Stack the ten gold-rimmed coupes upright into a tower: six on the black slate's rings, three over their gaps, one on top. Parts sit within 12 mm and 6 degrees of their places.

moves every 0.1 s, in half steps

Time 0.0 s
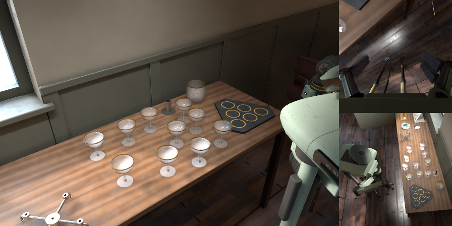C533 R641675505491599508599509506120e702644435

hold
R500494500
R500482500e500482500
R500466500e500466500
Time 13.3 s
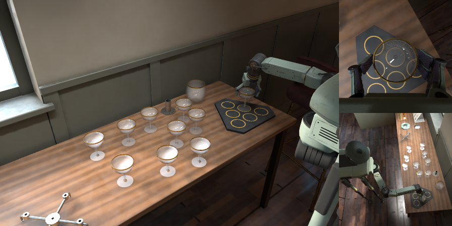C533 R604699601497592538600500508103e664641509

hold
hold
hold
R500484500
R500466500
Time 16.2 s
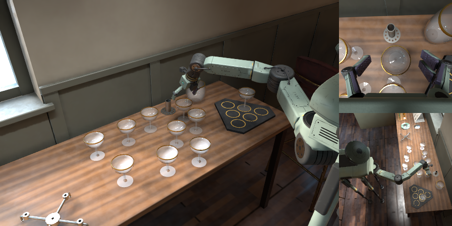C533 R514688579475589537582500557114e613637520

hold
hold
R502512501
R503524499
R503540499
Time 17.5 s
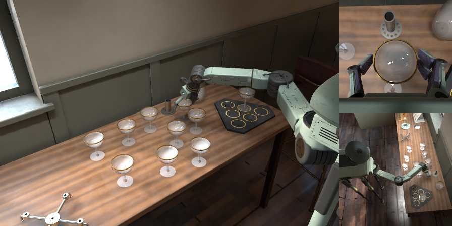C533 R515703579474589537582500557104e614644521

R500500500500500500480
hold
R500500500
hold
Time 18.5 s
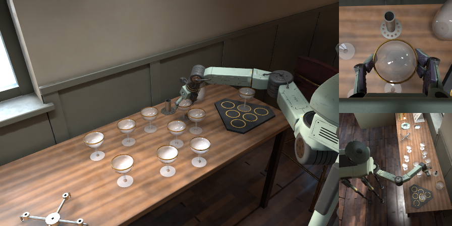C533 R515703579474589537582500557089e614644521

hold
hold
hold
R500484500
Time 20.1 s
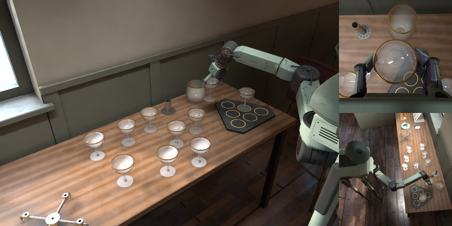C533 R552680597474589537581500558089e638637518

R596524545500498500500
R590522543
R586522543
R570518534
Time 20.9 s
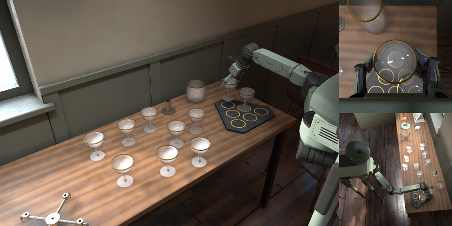C533 R581688611473589536580500560089e650644516

hold
hold
hold
R500510500
R500522500
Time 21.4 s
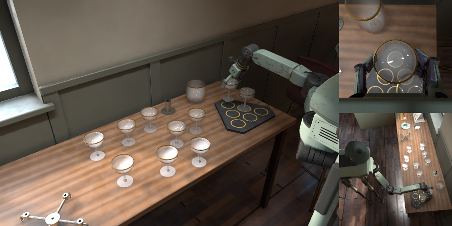C533 R581688611473589537580499560089e650645516

R500534500
R500540500
R500536500
R500530500
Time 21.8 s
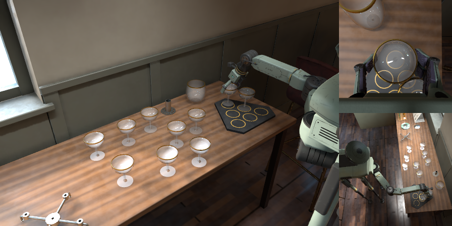C533 R581697611473589537580500560089e651648516

R500518500
R500508500
hold
R500502500
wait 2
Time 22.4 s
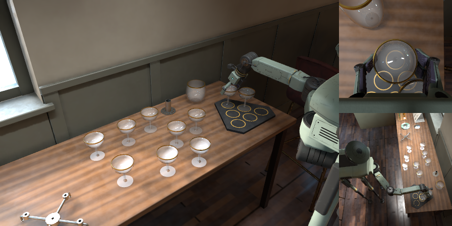C533 R581699611473589537580500560089e651650516

R500502500500500500513
hold
hold
hold
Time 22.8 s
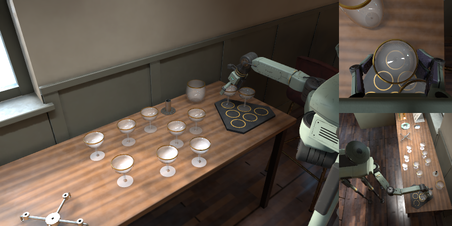C533 R581699611473589536580500560102e651650516

hold
hold
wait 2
R500484500
R500466500
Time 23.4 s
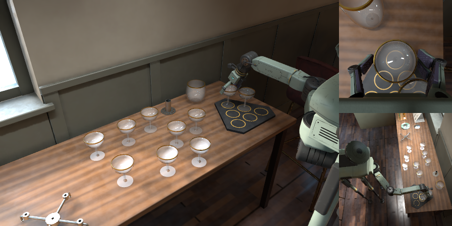C533 R581697611473589536580500560102e651649516

R497442497
R494426493500500500512
R484426482
R470436469
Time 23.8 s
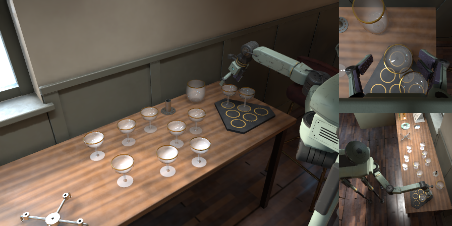C533 R578682608473589537580500560110e650642515

R452450450500498500500
R440466434498498499500
R431476423498498499500
R428482422498496499500
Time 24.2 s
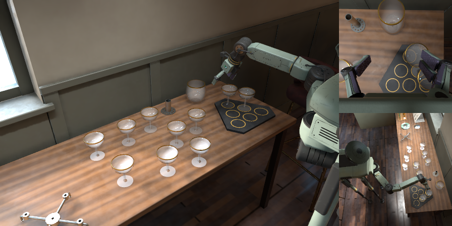C533 R565675594473589536580499561114e650635514

R428490422498494499500
R425494418497494501500
R427498419497494501500
R428498422498494499500
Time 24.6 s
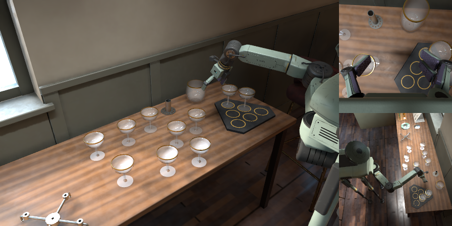C533 R549674576472590534577500564114e647631514

R426500421498494499500
R425500418498492499500
R425502418498490499500
R427500419498490499500
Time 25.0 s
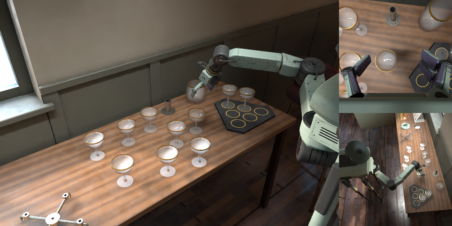C533 R533674558471590532573500568114e639628515

R429504420498492499500
R427510419500490500500
R430518422500490500500
R428526422497490501500
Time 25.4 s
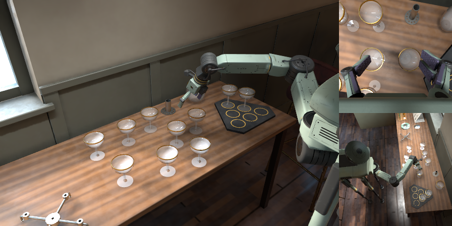C533 R518677541469590530568499573114e628626516

R437536430498492499500
R444546435498492499500
R453542448500492500500e459522508
R465534460499494502500
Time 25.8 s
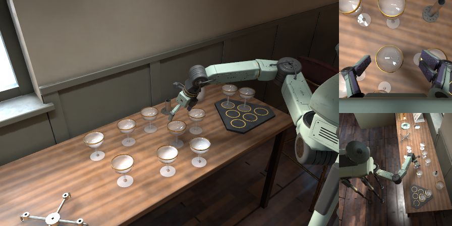C533 R507685529468591528565499576114e617628518

R477524474
R489514486500498500500
R494508493
hold
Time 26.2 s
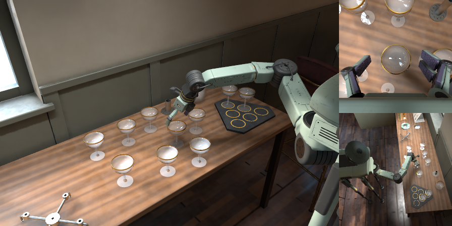C533 R504689525468591527563500577114e614630518

R500500500
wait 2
R502510501
R502524501
R502538501
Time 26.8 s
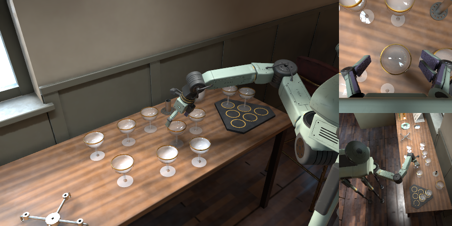C533 R504691526468591527563500577114e614631519

R502546501
R502546501
R500538500500500500490
R501528498
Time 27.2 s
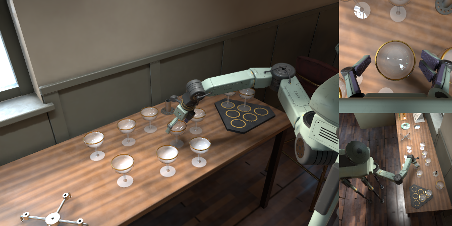C533 R504699526468591527563500577114e613636520

R500518500
hold
hold
hold
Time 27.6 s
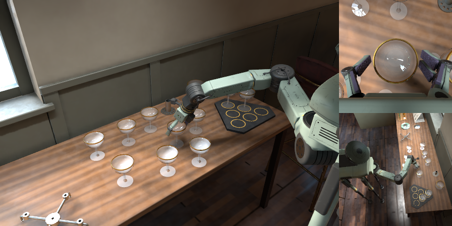C533 R504703526468591527563500578112e613637520

R500500500500500500473
hold
hold
hold
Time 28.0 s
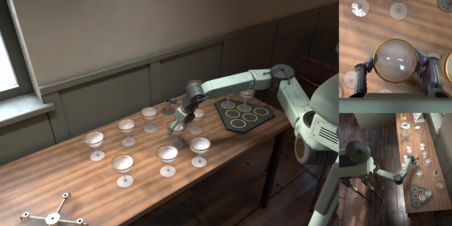C533 R504703526468591527563500578088e613637520

R500500500500500500494
hold
hold
hold
hold
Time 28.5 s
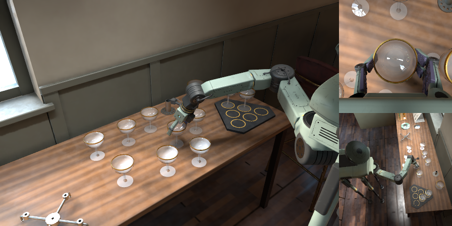C533 R504703526467591527563500578087e613637520

R502486501
R502466501
R503442503500502500500
R506424507500504500500
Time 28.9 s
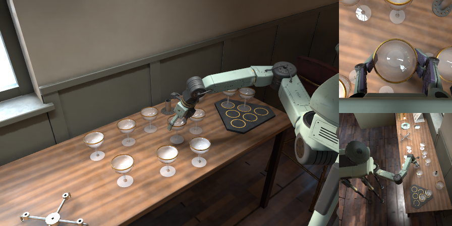C533 R505694526468591527564500577087e614634519

R515412515500508500500
R522404523500512500500
R530404531500514500500e521474492
R537412539500518500500e521490496
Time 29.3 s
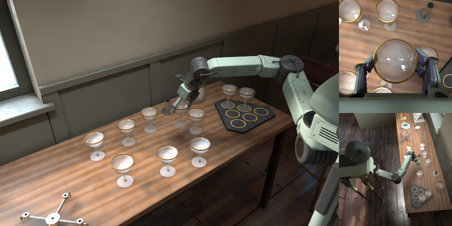C533 R510674531470591530570500571087e618626517

R550432551500524500500e528488495
R559452559500530500500e533488495
R567474565500534500500e534512502
R573490568501534498500e538520504
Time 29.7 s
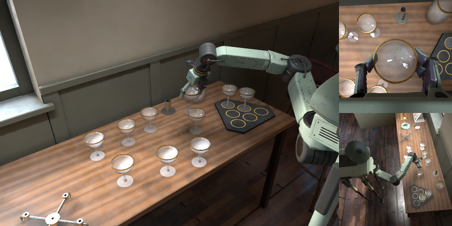C533 R523665544477591535585501553087e625625517

R579498568501536498500
R580498567501538498500
R581500565500538500500
R581504563500536500500
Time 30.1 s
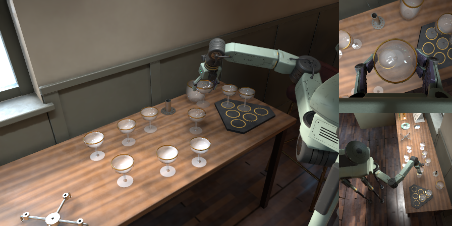C533 R538665557487591540595500531087e634626516

R582512561501536498500
R583520559501536498500
R581532554502534501500
R582542552502534501500
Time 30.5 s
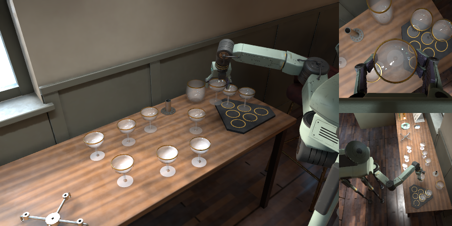C533 R559671572499591542600500502087e642627514

R579548549500534500500
R577550548500534500500
R574548544501532498500
R570546540501530498500
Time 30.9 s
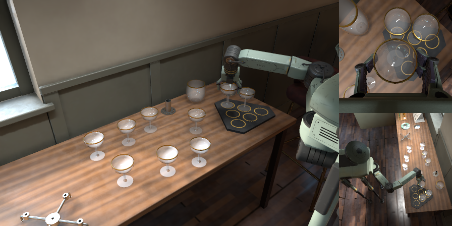C533 R574680581509591541598500479087e648631514

R556536532500524500500
R545528522500518500500
R530518516500512500500
R518512508500508500500
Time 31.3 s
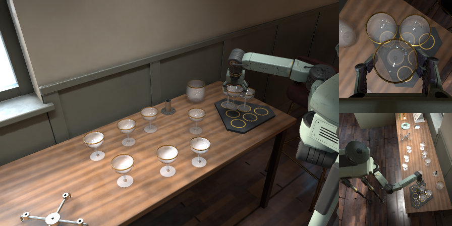C533 R584687587515591539594500465087e651635513

R509506504
hold
hold
hold
R498510499
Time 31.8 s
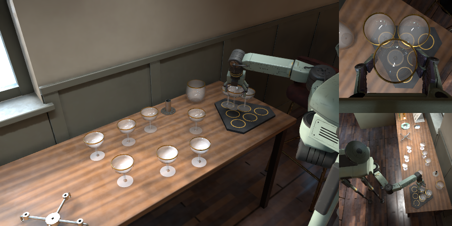C533 R585688587515591539593500464087e651635513

R498522499
R500534500
R500540500
R500538500
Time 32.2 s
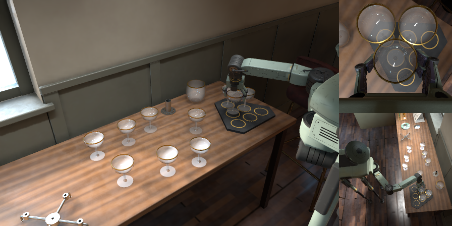C533 R585696587515591539593500464087e651638514

R500528500
R501516498
R501510498
R500504500
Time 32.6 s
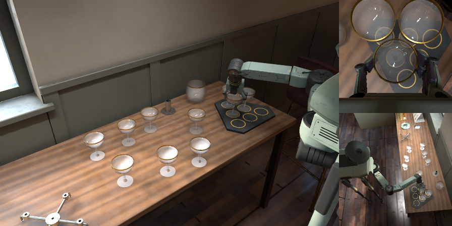C533 R585699587515591539593500464087e652640514

hold
hold
R500502500500500500515
hold
hold
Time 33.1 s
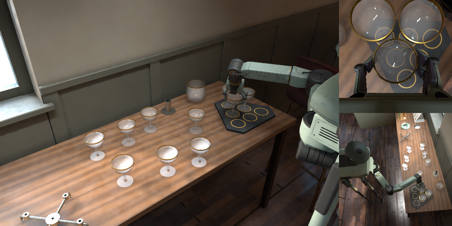C533 R585699587515591539593500464091e652640514

hold
hold
hold
hold
hold
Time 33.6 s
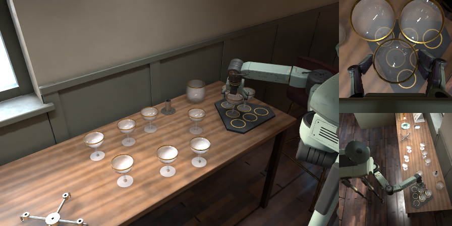C533 R585699587515591539593500464103e652640514

R500486500
R500468500e498492499
R499444497
R496430494500498500511
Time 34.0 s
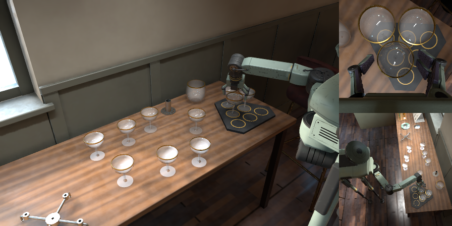C533 R584691586515591539593500464103e652638514

R488424483500494500500
R477434468500488500500
R462450448498480499500
R452466430498472499500
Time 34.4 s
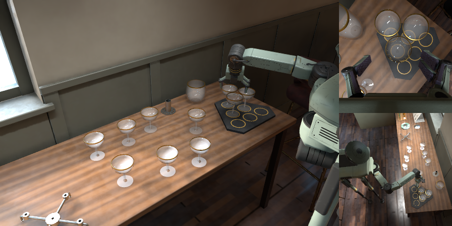C533 R578678578510591541597500476114e652631512

R444476420498468499500
R444482415497466501500
R441488412497464501500
R440492409497464501500
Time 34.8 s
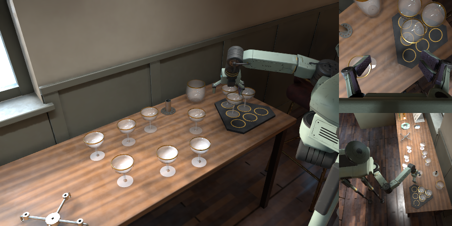C533 R566674559499591541600500502114e653628510

R439496411498464499500
R443500413498464499500
R442502410497464501500
R444502409496464500500
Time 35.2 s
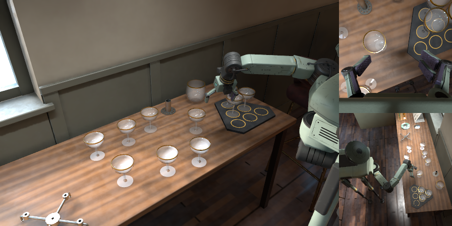C533 R555674542490591540597500524114e651627511

R444502409496462500500e475508513
R448502411498462499500e472510514
R450506412498464499500
R452512411498464499500
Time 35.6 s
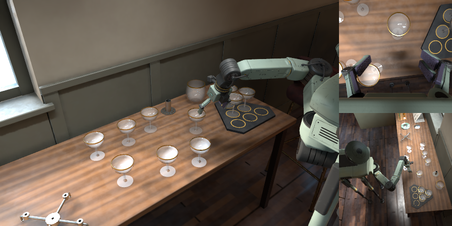C533 R542675520480592534585499553114e644628514

R452520411497464501500
R455528414497464501500
R460538418498466499500
R466542425498468499500
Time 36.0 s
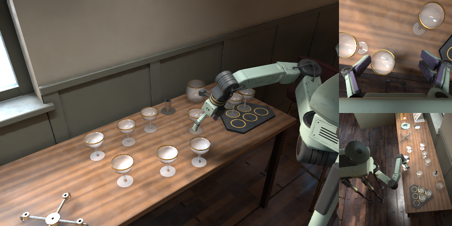C533 R534680504473592528570499571114e636630517

R475540443498476499500
R481534454497482501500
R487524470499488502500
R493514481500492500500
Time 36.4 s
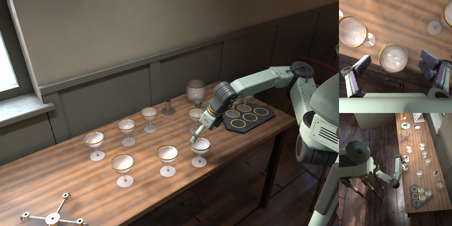C533 R530688494469592523559500581114e630633519

R495506491
hold
hold
hold
R500512500
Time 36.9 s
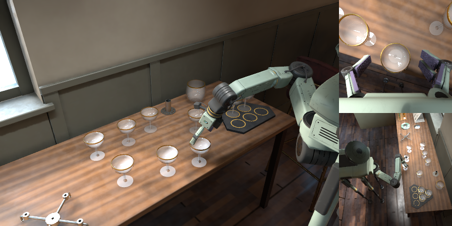C533 R529688492469592522558500581114e629633519

R500524500
R500538500
R500546500
R500544500
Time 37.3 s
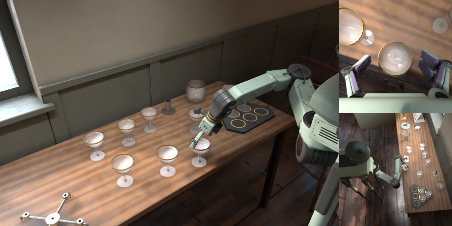C533 R529696493469592522558500581114e629637520

R500540500500498500490
R500528500
R500518500
R501508498
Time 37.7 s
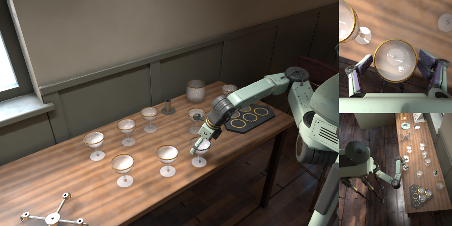C533 R529702493469592522557500582107e628640520

hold
hold
R499500502500502500480
hold
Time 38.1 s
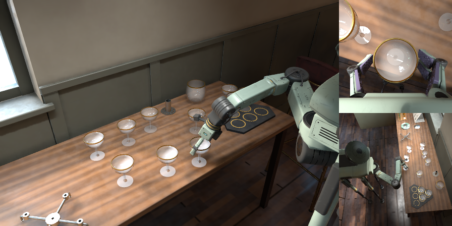C533 R529703493469592522558500582104e628640520

R500500500500500500500
hold
hold
hold
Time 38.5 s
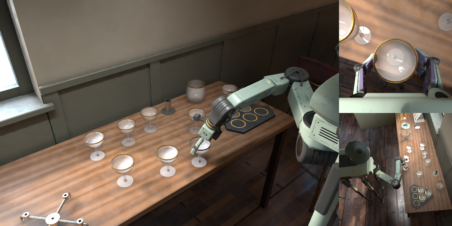C533 R529703493469592522558500582089e628640520

hold
R500500500500500500492
hold
hold
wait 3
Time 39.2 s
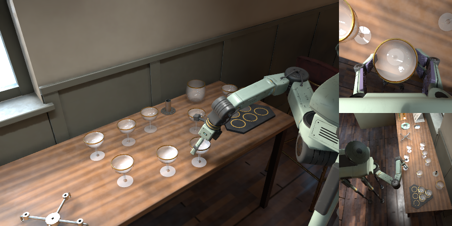C533 R529703493469592522558500582089e628640520

hold
hold
R500484500
R502466501
R505444504
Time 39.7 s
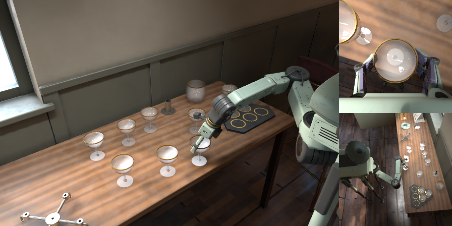C533 R529699493469592522558500582089e629638520

R508426510500502500500
R521418527500508500500
R534420542500510500500
R548428554500514500500e560486483
